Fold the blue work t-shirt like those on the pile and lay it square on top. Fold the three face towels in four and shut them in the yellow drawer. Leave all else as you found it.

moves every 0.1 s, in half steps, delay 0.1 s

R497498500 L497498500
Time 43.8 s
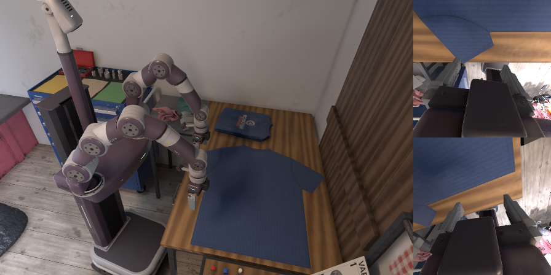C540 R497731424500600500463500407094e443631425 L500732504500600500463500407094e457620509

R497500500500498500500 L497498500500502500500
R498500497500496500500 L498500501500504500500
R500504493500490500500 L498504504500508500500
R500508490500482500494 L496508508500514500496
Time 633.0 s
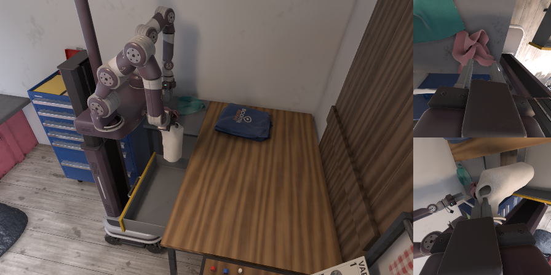C540 R462697513513567573488574434005e445590473 L446728622499600491473491404041e447601627

hold
hold
hold
hold
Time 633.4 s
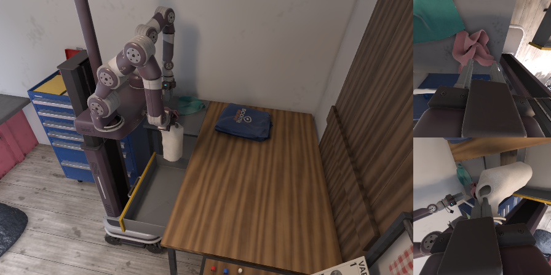C540 R462697513513567573488574434005e445590473 L446728622499600491473491404041e447601627

hold
hold
hold
hold
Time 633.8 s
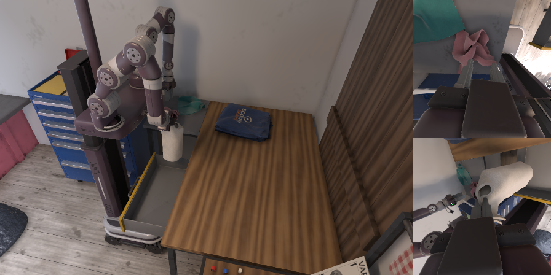C540 R462697513513567573488574434005e445590473 L446728622499600491473491404041e447601627

hold
hold
hold
hold
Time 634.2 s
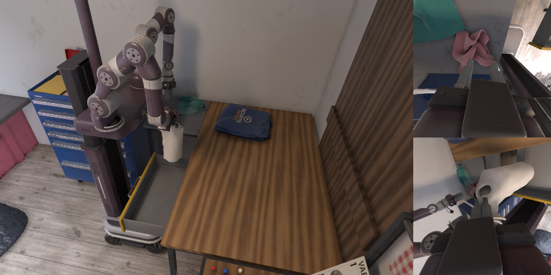C540 R462697513513567573488574434005e445590473 L446728622499600491473491404041e447601627

hold
hold
hold
hold
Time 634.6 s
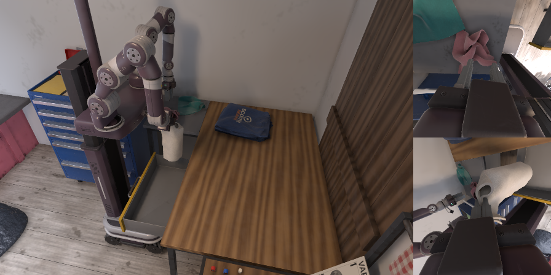C540 R462697513513567573488574434005e445590473 L446728622499600491473491404041e447601627

hold
hold
R496500495
R495504489
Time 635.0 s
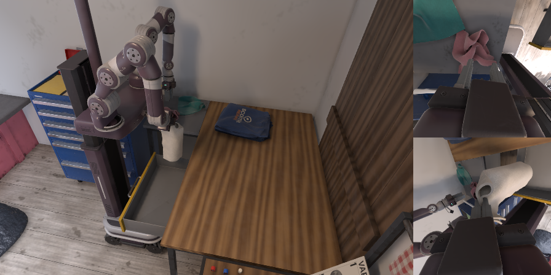C540 R462697513513567573488574434005e445590473 L446728622499600491473491404041e447601627

R492508479
R491512467
R487518458497500500500
R485526452496502501500
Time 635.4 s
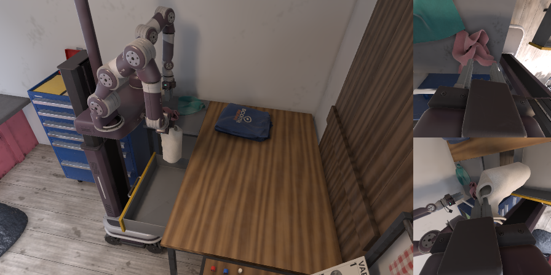C540 R460699509513567573488574434005e445592469 L446728622499600491473491404041e447602627

R485530452
R483532453496500501500
R483534456
R485534459496500501500
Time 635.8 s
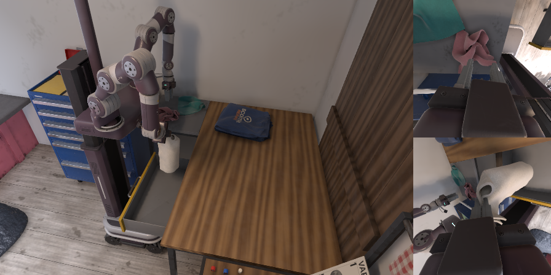C540 R457705499514568572487573433005e446597458 L446728622499600491473491404041e447602627

R485536459
R483538460
R483542460
R485546462
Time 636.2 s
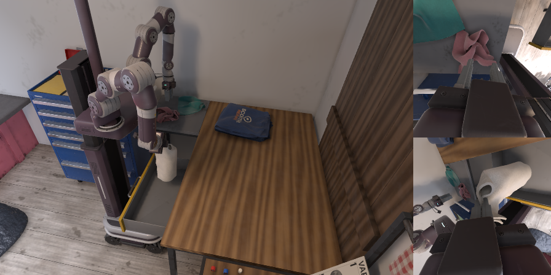C540 R454713490514569571487572432005e446605448 L446728622499600491473491404041e447602627

R486546468
R488548474
R492552486
R496552498
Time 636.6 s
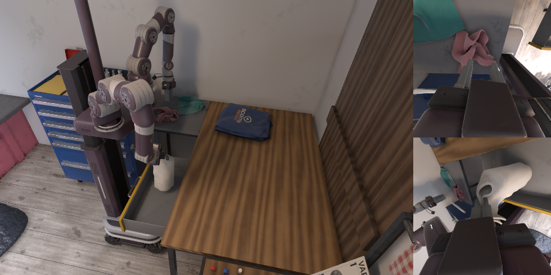C540 R452724483513569571487572432005e446615438 L446728622499600491473491404041e447602627

R500550507
R503548515
R506540528
R506532542
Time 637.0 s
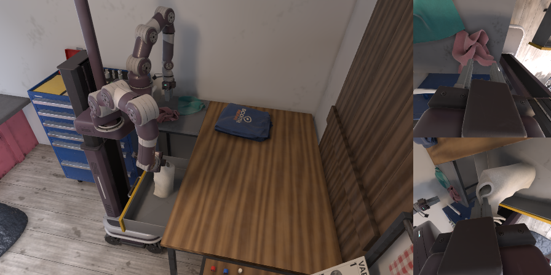C540 R452736484513569571487572432005e451628436 L446728622499600491473491404041e447601627

R508528549
R508528549e518530551 Le501500502
R507530547
R506528545
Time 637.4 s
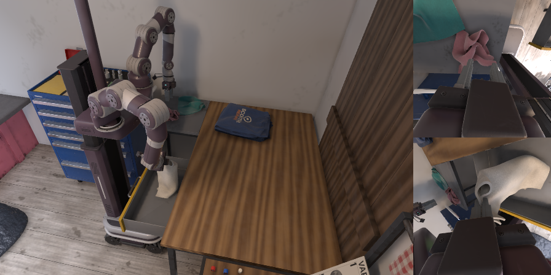C540 R454743494513569571487572432005e457636445 L446728622499600492473491404041e447601627

R506530542
R509532543
R508532541
R508534541
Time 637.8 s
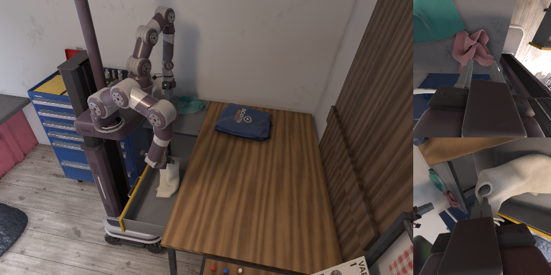C540 R456751504513569571487572432005e463644456 L446728622499600491473491404041e447601627

R507536540499502498500
R507536540
R505536538
R506538535
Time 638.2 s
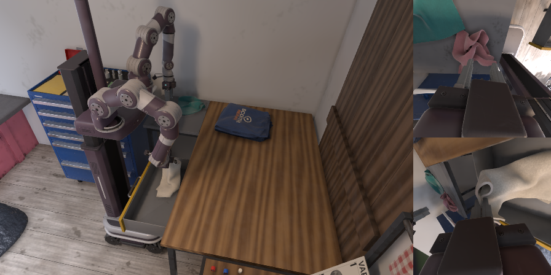C540 R457759514513569571487572432005e467653467 L446728622499600491473491404041e447601627

R506540535
R506540532
R504534526
R503526520
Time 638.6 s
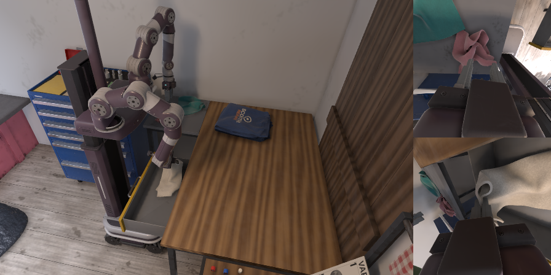C540 R459768522513569571487572432005e469662478 L446728622499600491473491404041e447601627

R502516513
R502510506
R498504501
hold
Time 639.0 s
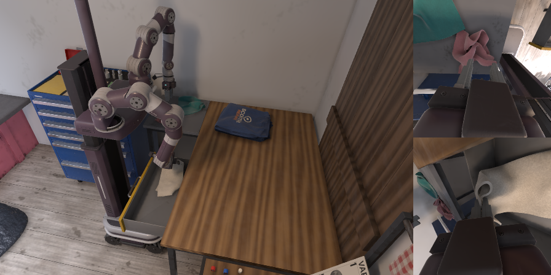C540 R460773525514569571487572432005e468666483 L446728622499600491473491404041e447601627

hold
hold
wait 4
R498494494
R497488490
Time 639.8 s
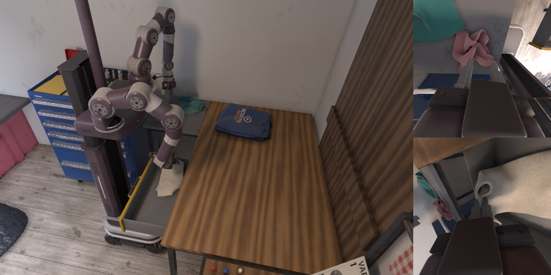C540 R460773525514569571487572432005e468666483 L446728622499600491473491404041e447601627

R496478481498500501500
R493468473
R491456464498500501500
R490448455497500500500
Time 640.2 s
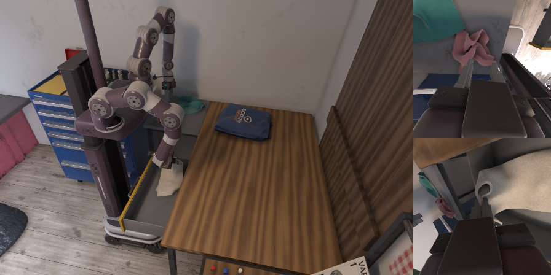C540 R459767520514570570486571431005e468662478 L446728622498600491473491404041e447602627

R489446451496498501500
R489446451
R489446451498500501500
R488446449498500501500
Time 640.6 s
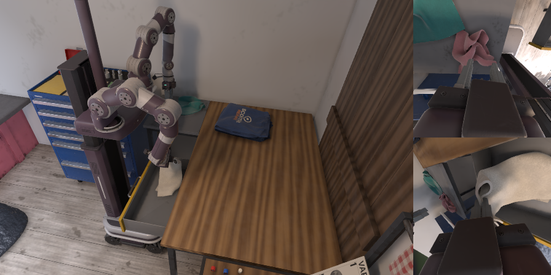C540 R457755510514572568486570429005e466649466 L446728622498600491473491404041e447602627

R488446447
R488446447498498501500
R488448447497500502500
R487450445497500502500
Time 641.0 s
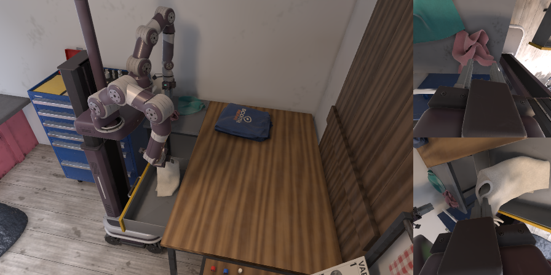C540 R454743498513573567486568428005e460636453 L446728622498600491473491404041e447602627

R486456443
R488462442498498501500
R487470438
R487474435497500502500
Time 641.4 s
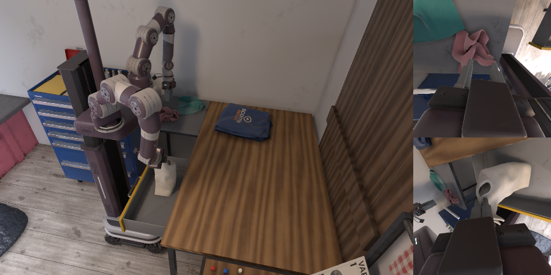C540 R452734485513574566486567427005e451624443 L446728622499600491473491404041e447602627

R487476431496500501500
R485478429
R484482427498498501500
R484486427497498502500
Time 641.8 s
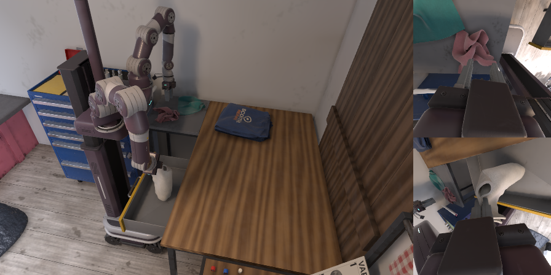C540 R449729470513575565486566426005e442617434 L446728622499600491473491404041e447602627

R484492427
R487498428496500501500
R486502426494500502500
R485504429
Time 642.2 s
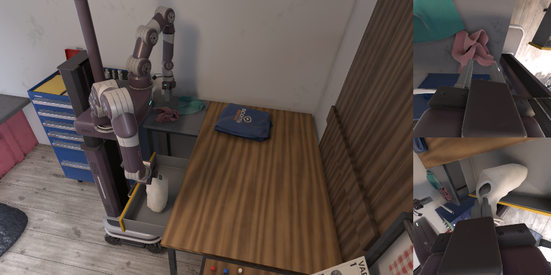C540 R446728454513577563485564425005e433615428 L446728622499600491473491404041e447602627

R488506439496500501500
R490508453496500501500
R494506468
R496502481
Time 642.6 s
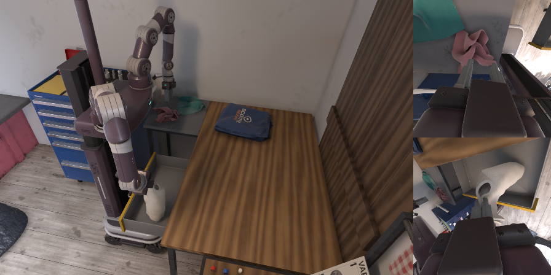C540 R443729442512578561485562423005e429617423 L446728622499600491473491404041e447602627

hold
R499500498
hold
hold
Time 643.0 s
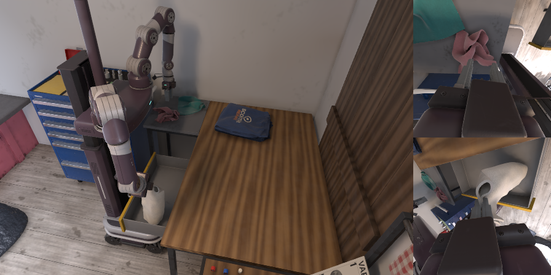C540 R443729440512578561485562423005e428618422 L446728622499600491473491404041e447601627

hold
hold
hold
R500498503
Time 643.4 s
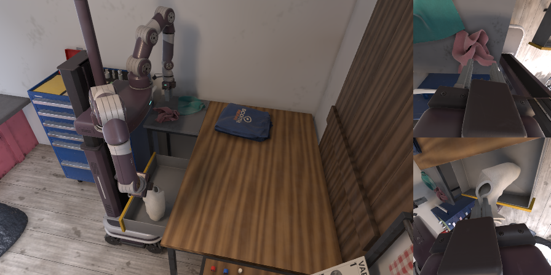C540 R443729440512578561485562423005e428618422 L446728622499600491473491404041e447601627

hold
hold
hold
R500504503
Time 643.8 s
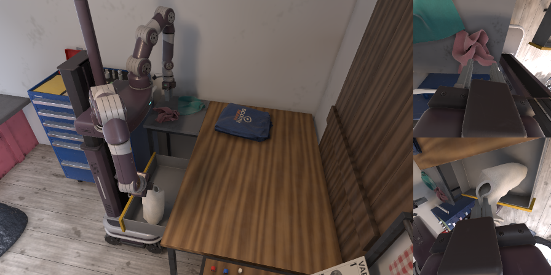C540 R443729440512578561485562423005e428618423 L446728622499600491473491404041e447601627

R500510507
R502520516497500500500
R502528526
R504532539497498500500
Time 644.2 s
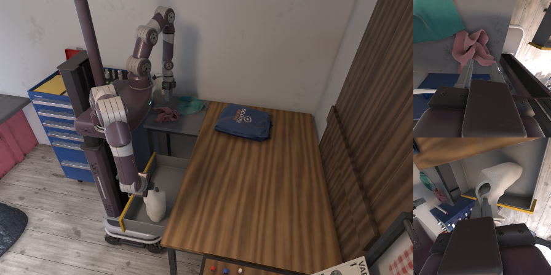C540 R444733443512579560485562423005e429620422 L446728622499600491473491404041e447601627

R508532551496498501500
R511530559496500501500
R512530561
R511530559497502500500
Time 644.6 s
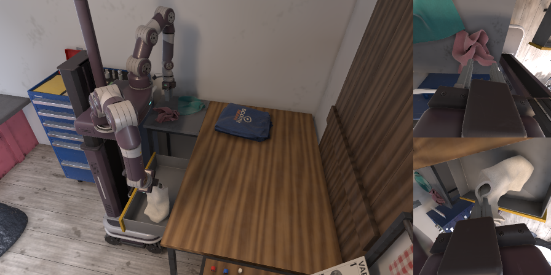C540 R446741455511580559485560421005e436625425 L446728622499600491473491404041e447601627

R511530559494502499500
R509530560494500499500
R510530557
R511532556497500500500
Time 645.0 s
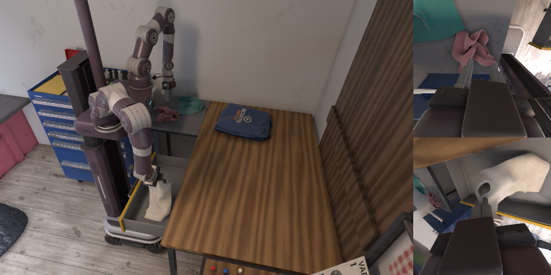C540 R448748468510582557485558420005e444631430 L446728622499600491473491404041e447601627

R510536555496502501500
R509538553494502499500
R510538552
R510540552497500500500
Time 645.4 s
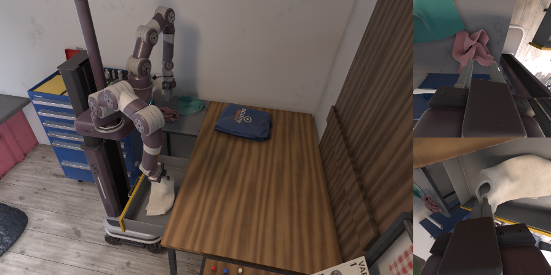C540 R451756480510583555484556418005e453639440 L446728622499600491473491404041e447601627

R510542552496500501500
R509542550
R509542550496502498500
R510542552496502498500
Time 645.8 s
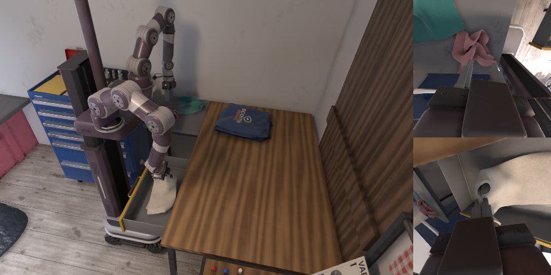C540 R453766492509584553484554417005e460649453 L446728622499600491473491404041e447601627

R510540552496500498500
R510540552496500498500
R509542550
R511542549497500500500
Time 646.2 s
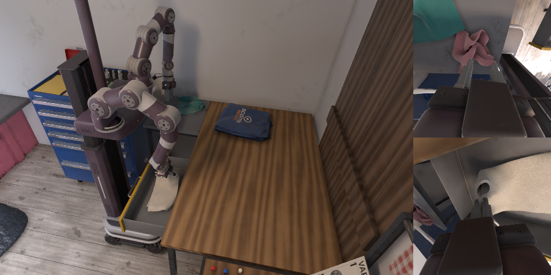C540 R455776504509586551484551416005e465658469 L446728622499600491473491404041e447601627

R510542552496500501500
R512540553
R512536553
R511528546500502497500
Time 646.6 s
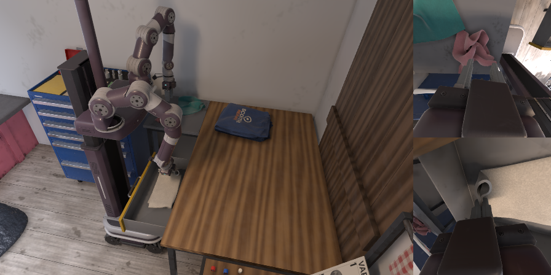C540 R457786516508587549484549414005e467667486 L446728622498600491473491404041e447601627

R509522536
R505514524
R502506513
R501502504
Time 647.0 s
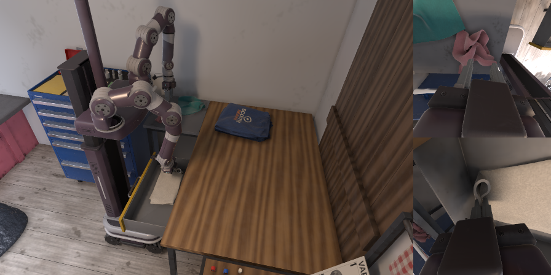C540 R459790523509587549484549415005e465672496 L446728622499600491473491404041e447601627

hold
hold
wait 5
R499492498
R499486498
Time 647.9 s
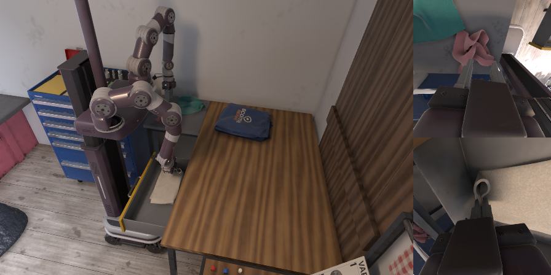C540 R459790524509587549484550415005e465672497 L446728622499600491473491404041e447601627

R496476495504500499500
R497464492506500498500
R498454487507500500500
R497450480509498499500
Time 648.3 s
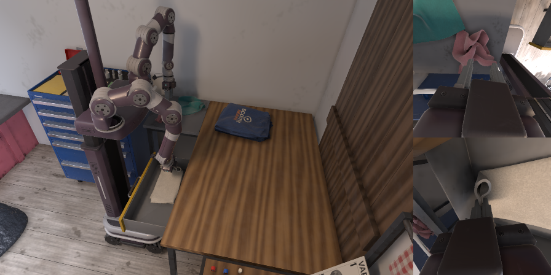C540 R459785523510586551484552416005e466668494 L446728622498600491473491404041e447601627

R494452468510498497500
R491454457512500499500
R489464451512500499500
R488476447510500497500
